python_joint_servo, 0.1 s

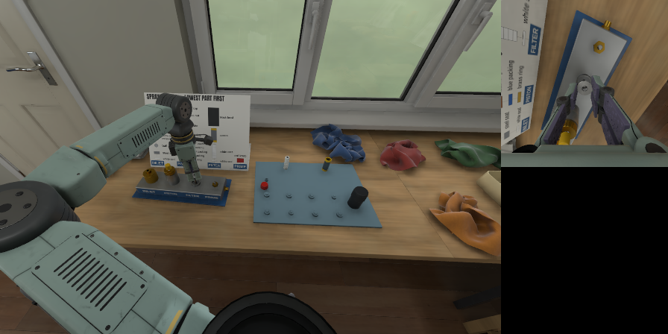R joints -83 102 91 93 78 88 53, 665 320 826, 0 -1 -100, -88 -47 0, 23. Torso joints 586. Base. Camera 236 18 1320, 70 16 -69, 22 -98 0
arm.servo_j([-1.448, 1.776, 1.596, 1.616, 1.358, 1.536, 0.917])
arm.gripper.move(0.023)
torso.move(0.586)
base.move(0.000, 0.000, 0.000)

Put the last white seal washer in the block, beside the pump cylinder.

arm.servo_j([-1.449, 1.767, 1.608, 1.622, 1.374, 1.523, 0.914])
arm.gripper.move(0.013)
